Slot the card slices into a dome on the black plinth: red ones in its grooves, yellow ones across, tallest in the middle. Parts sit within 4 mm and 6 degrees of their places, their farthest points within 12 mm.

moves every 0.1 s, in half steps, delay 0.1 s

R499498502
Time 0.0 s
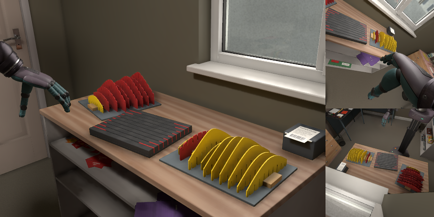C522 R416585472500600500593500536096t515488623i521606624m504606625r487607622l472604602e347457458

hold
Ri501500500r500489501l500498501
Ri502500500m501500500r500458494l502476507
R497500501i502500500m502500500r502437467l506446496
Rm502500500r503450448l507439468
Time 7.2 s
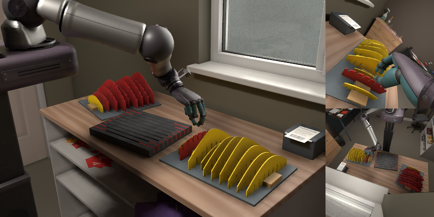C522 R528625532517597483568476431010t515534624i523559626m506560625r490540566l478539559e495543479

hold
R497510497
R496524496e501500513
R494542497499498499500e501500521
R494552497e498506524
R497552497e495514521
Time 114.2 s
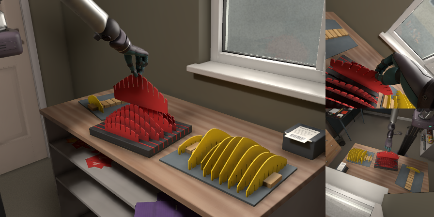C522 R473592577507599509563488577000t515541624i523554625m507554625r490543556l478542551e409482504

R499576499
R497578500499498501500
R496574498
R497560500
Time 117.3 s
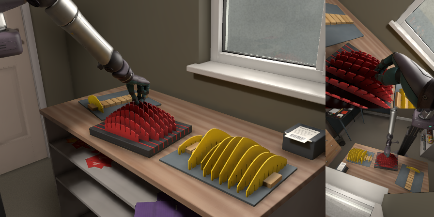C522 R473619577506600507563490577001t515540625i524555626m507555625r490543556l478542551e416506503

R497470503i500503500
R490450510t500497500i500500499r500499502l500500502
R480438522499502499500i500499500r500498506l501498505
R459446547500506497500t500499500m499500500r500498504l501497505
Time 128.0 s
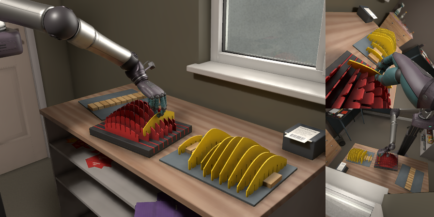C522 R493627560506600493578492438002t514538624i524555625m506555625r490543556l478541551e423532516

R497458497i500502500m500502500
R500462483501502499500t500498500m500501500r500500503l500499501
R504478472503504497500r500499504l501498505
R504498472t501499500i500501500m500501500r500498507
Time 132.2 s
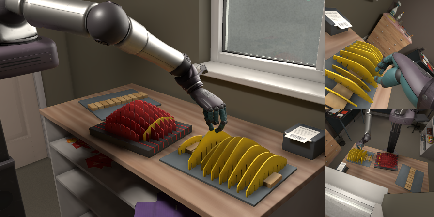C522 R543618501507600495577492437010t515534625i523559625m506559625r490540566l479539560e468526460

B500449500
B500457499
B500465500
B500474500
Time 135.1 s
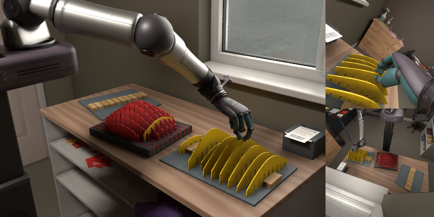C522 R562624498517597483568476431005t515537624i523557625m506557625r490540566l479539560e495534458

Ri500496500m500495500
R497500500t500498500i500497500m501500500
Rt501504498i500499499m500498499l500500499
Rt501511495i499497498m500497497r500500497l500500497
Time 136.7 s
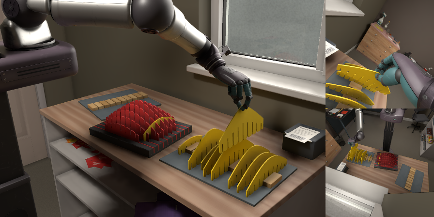C522 R559596500517597483568476431000t515541624i523554625m506554625r490540557l479541552e495519452

R409438578503498503500r500502499l500501499
R401454585503496503500
R397466589e514462558
R394476592503496503500e515440582
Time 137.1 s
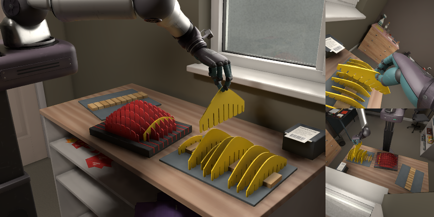C522 R545585513516598485570478432000t515541624i523554625m506554625r490542556l478542551e496513456

R394480592e511420599
R394482592501498504500e504412612
R394482592501498504500e495412620
R393484590501496504500e484414625
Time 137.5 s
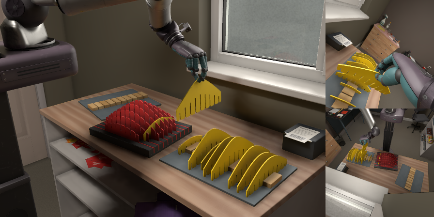C522 R527582529515598486571480433000t515541624i523554625m506554625r490542556l478542551e498502470

R393484590503496503500e475422625
R394484589503496503500e473444617
R396482591504498504500e467454614
R396484591503498506500e460460615
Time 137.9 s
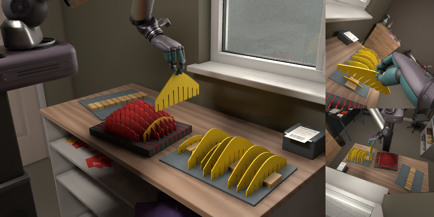C522 R510580544514598488573481434000t515541624i523554625m506554625r490542556l478542551e495489491

R396484591e456466611
R396488591503496503500e455482606
R394494589503496503500e448486608
R396500591503496503500e448498605
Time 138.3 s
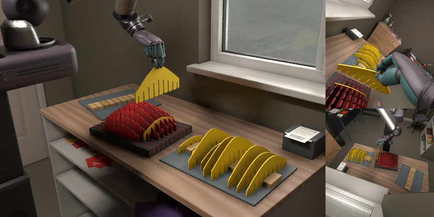C522 R492578560512599489575484435000t515541624i523554625m506554625r490542556l478542551e488483510

R400514584503496503500
R410532574
R433544555503498503500
R461548531
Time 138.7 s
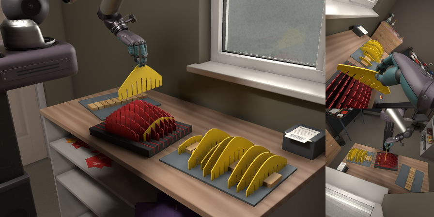C522 R476581575511599491576485437000t515541624i523554625m506554625r490542556l478542551e480485527

R484538512
hold
hold
R500500497t500511496i499493497r500501499
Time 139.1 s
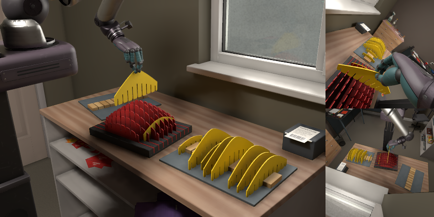C522 R472587578511599491576486437000t515541624i523554625m506554625r490542556l478542551e478490533

hold
hold
hold
hold
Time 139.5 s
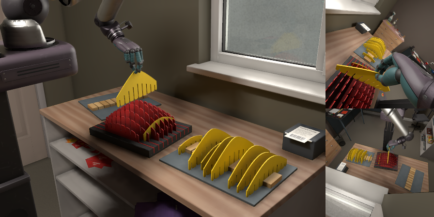C522 R472587578510599491576487437000t514540624i524553625m506554625r490543556l478542550e478490533

R502498493
hold
hold
hold
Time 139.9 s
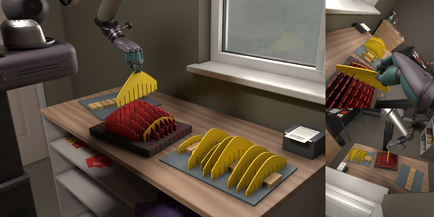C522 R473587577510599491576487437000t514540624i524553625m506554625r490543556l478542550e478490533

hold
R500502497500504500500
R499508496500508500500
R499518496500510500500
R499528496
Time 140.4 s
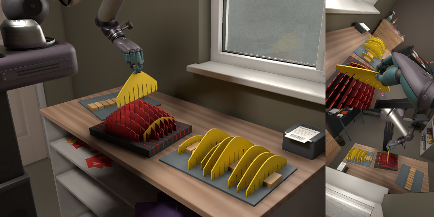C522 R473588577510599491575486435000t514540624i524553625m506554625r490543556l478542550e478491533

R500544497
R500556497
R500562497
R499566496501500501500
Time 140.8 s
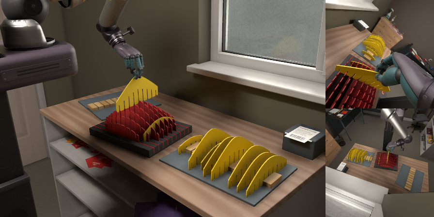C522 R473594577510599491573486433000t514540624i524553625m506554625r490543556l478542550e478495535

R500558497t502511496
R502550496e503540506
R500544497
R500540497
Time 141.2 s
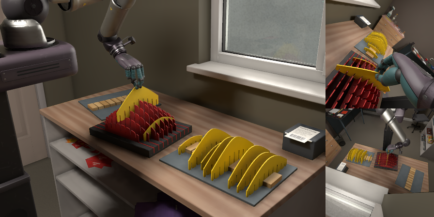C522 R473604577509599491573487433000t515540624i524553625m506554625r490543556l478542550e478502537

R500540497
R500540497
R499538496
R500532497
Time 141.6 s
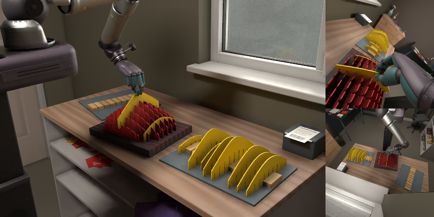C522 R473611577509599491573487433000t515540624i524553625m506554625r490543556l478542550e477507538

R500520497
R500510497
hold
hold
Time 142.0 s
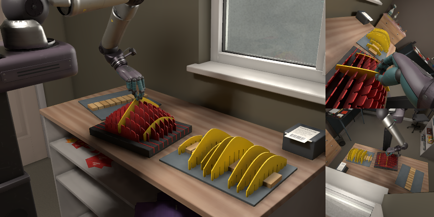C522 R473615577509599491573487433000t515540624i524553625m506554625r490543556l478542550e477510539

Rt501509497i498495498m500496498
R500498497t500503499i499498499m500499499
R500494497t500499500i500501500m500501500
R500490497t500497500i501503500m500503500
R500480497
R499472499
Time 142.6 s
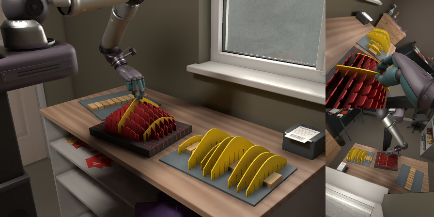C522 R473614577509599491573487433003t514538624i524555625m506557625r490543556l478542550e477510539

R493472501500496500500t500498500i500501500m500501500r500499502l500499501
R487478507500492500500i500502500m500501500r500496503l501498505
R484492509500492500500m500501500r500498506l500499504
R487508510500492500500t501499501i500502501r500499504l501498504
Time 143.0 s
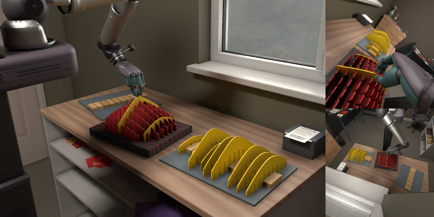C522 R471610578510599491575487435007t514536624i524557625m506558625r490540558l478540553e477507539

R493522504r500500503l500499504
R497528500r500500502l501499504
R499528496r500500502l500500503
R499528496m500501501r500500502
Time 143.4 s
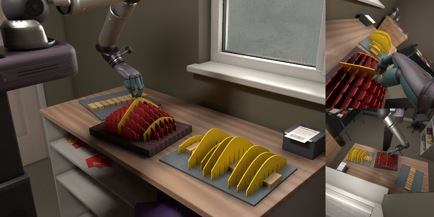C522 R470614579510599491577487437008t515535625i524559626m506558624r490540563l479539558e475509541

R500520494m500502501r500500502
R500510497r500500502
Ri499499500
R500504497m501503502
Ri499499499
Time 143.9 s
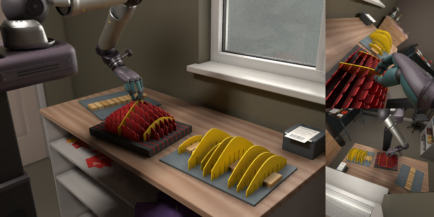C522 R470616579510599491576487437008t515535625i524559626m506558624r490540565l478539559e475511542

hold
R500498497m501504502
R502484496
R510464490m500505503
R525440477i500499500
R546436459499502499500m499499500e534450454
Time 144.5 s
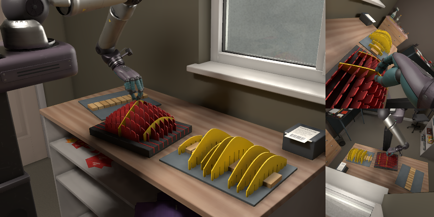C522 R470614579510599491577487437010t515535625i523559625m507561626r490540565l478539559e475509541

R568452438m500497498
R587476423497504497500
R598494415497504497500r500500501
R603502411496504496500
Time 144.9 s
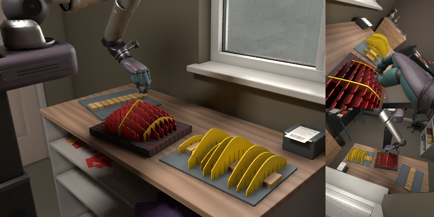C522 R480606570511599491576486436009t515535625i523559625m507559625r490540565l478539559e482501532

R603506411496504496500
R601506409496504496500e536490430
R603506411497506494500
R603508411496506496500
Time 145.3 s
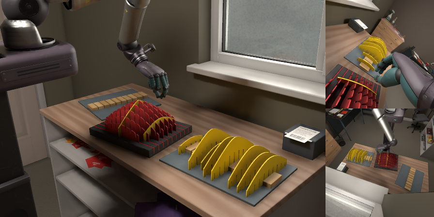C522 R498607556513599488574483435009t515535625i523559625m507559625r490540566l478539559e488497520

R603508411496504496500
R603508411496504496500
R603506411497504494500
R603510411497504494500e519502438
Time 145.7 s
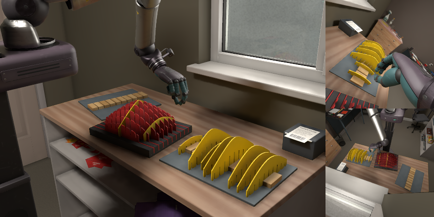C522 R515608541514598485572480433009t515535625i523559625m507559625r490540566l478539559e493496509

R600514411497504497500
R590528420497504497500
R574548433497504497500
R551558455
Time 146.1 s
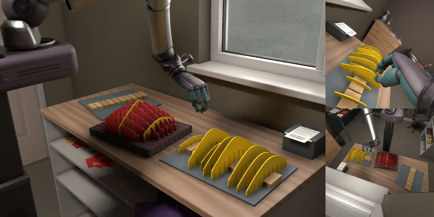C522 R533611526516597483569477432009t515535625i523559625m507559625r490540566l478539559e496497499

R528558474
R510540490500500497500
R500522497
hold
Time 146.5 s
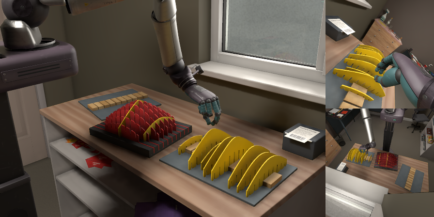C522 R540620520517597483568476431009t515535625i523559625m507559625r490540566l478539559e497504498

R499500499
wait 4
R497498500
R496498501
hold
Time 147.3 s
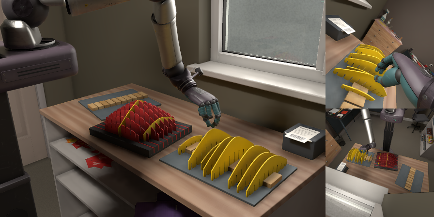C522 R540621520517597483568475431009t515535625i523559625m507559625r490540566l478539559e497505498

hold
hold
hold
R500512497
R500524497
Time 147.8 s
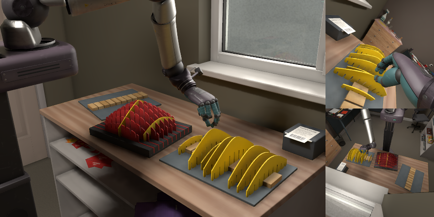C522 R539621521517597483568475431009t515535625i523559625m507559625r490540566l478539559e497505499

R500534497
R499534499t500506499i500496500m500495500
R499524499
R497514500501500501500t500505500i500496500m500495500
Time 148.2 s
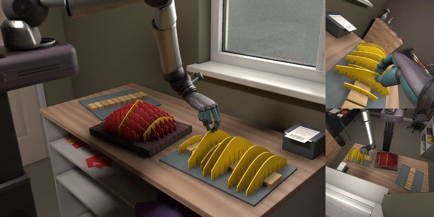C522 R540627520517597483568475431004t515538624i523557625m507557625r490540566l478539559e498509500

Rt500499500i500496500m500499500
Rt500502499i500499500m499498499r500500499
Rt501509497i499497499m499496498r500500498l501500498
Rt501514495i499495498m499494497r500500497
R499500499i499494497r500500497l501500497
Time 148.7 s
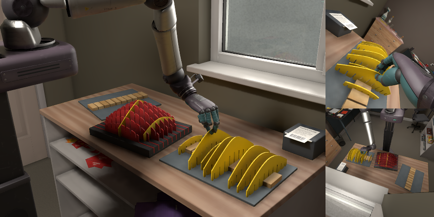C522 R539628521517597483568476431000t515540624i524555626m506555625r490540565l479539559e498511500

Rt501513495i499493497m500492496r500500497
R499492499r500500497l500500498
R499478499r500500497l500500498
R499450499m499493497r500500497l500501498
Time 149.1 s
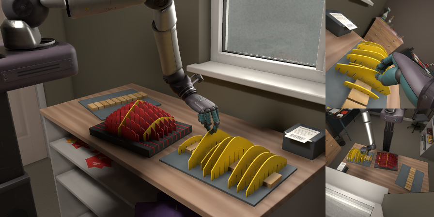C522 R539628521517597483568476431000t515541624i524554625m507554625r491540561l479539555e498510500

R499418499e498438480
R490392507r500501497l500501498e494420476
R474382519500498500500e486410483
R451388538501498501500
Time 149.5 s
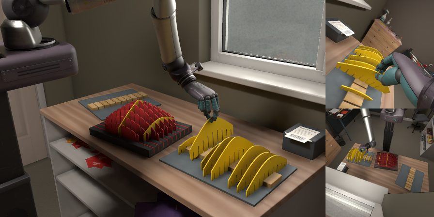C522 R539614521517597483568476431000t515541624i524554625m506554625r491540558l479540553e497501497

R432402556500496503500t502512496r499501499l500501499
R415418570501496504500
R407430577503496503500
R402440579504496504500r500501499l500501499
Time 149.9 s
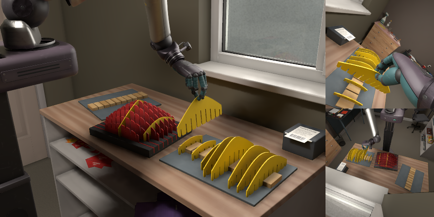C522 R528598531516597484570478432000t515541624i524554625m506554625r490541557l478541552e493488498

R399448582504496504500e478476546
R397456584504496504500e477484552
R396460585504496504500e477490555
R396464585504496504500e476496559
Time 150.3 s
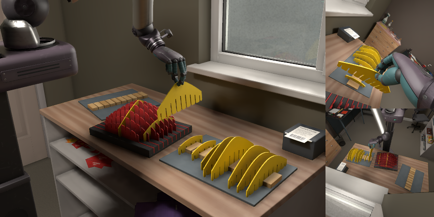C522 R511589545514598487572481434000t516541624i524554625m506554625r490542556l478542551e489482505

R396468585504496504500
R396474585503496503500
R394480586504494504500
R399494582
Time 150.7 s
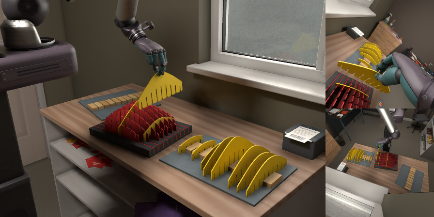C522 R493584560513599489574483435000t516541624i524554625m506554625r490542556l478542551e485481516

R410512574503496506500
R432528553
R461536531
R483532511e498532521
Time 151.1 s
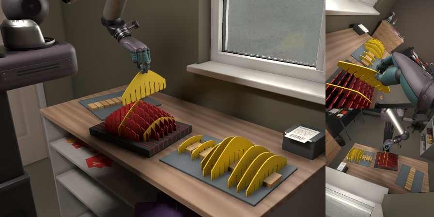C522 R479587572510599491576486437000t516541624i524554625m506554625r490542556l478542551e479485528

R494520500
hold
R500500497
hold
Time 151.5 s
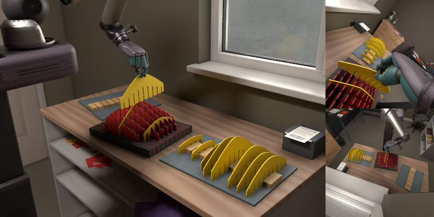C522 R478590573510599491576486437000t516541624i524554625m506554625r490542556l478542551e479489531

hold
hold
hold
R502498496
hold
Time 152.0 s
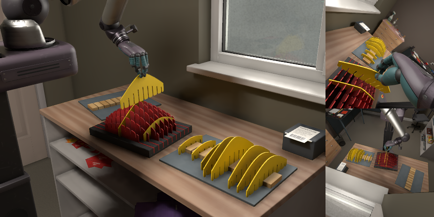C522 R478590573510599491576486437000t516541624i524554625m506554625r490542556l478542551e479489531

hold
R500508494501496501500
R502518493501494504500
R502534493
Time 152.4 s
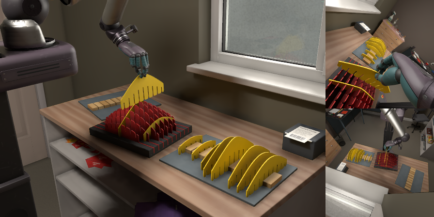C522 R478591573510599491577487437000t516541624i524554625m506554625r490542556l478542551e479489530

R500544494
R499556496
R500560497
R500560497
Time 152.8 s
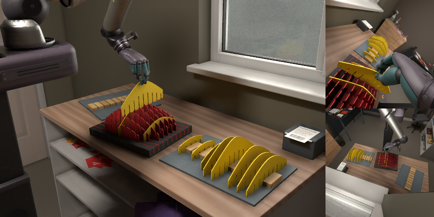C522 R478598572508599491578488438000t516541624i524554625m506554625r490542556l478542551e480493531

R500558497
R500550497
R499546496
R500540497
